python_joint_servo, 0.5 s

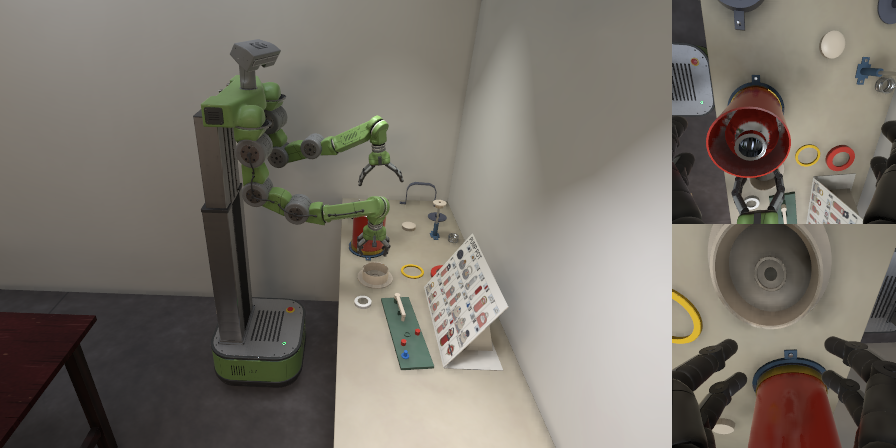R joints 6 1 55 49 148 133 -50, 546 -179 100, 1 28 -96, -100 1 0, 81, tips 18 -51 147, 18 46 147, -18 46 147, -18 -46 147. L joints -15 13 86 21 119 147 -43, 580 68 302, 13 -1 -99, 99 2 13, 126, tips 19 92 135, 18 -91 135, -18 -92 135, -18 92 135. Torso joints 711. Base. Camera 420 -1708 1086, -2 87 -49, 100 3 2
right.servo_j([0.112, 0.009, 0.958, 0.850, 2.589, 2.313, -0.876])
right.gripper.move(0.081)
right.move_thumb(0.018, -0.051, 0.147)
right.move_index(0.018, 0.046, 0.147)
right.move_middle(-0.018, 0.046, 0.147)
right.move_ring(-0.018, -0.046, 0.147)
left.servo_j([-0.267, 0.227, 1.496, 0.363, 2.081, 2.559, -0.757])
left.gripper.move(0.126)
left.move_thumb(0.019, 0.092, 0.135)
left.move_index(0.018, -0.091, 0.135)
left.move_middle(-0.018, -0.092, 0.135)
left.move_ring(-0.018, 0.092, 0.135)
torso.move(0.711)
base.move(0.000, 0.000, 0.000)

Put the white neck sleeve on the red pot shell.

right.servo_j([0.282, 0.023, 1.039, 0.769, 2.393, 2.360, -1.092])
right.gripper.move(0.067)
right.move_thumb(0.018, -0.044, 0.147)
right.move_index(0.018, 0.043, 0.147)
right.move_middle(-0.018, 0.043, 0.147)
right.move_ring(-0.018, -0.043, 0.147)
left.servo_j([-0.085, 0.302, 1.555, 0.380, 2.106, 2.515, -0.906])
left.move_middle(-0.018, -0.091, 0.135)
left.move_ring(-0.018, 0.091, 0.135)
base.move(0.000, 0.000, 0.001)
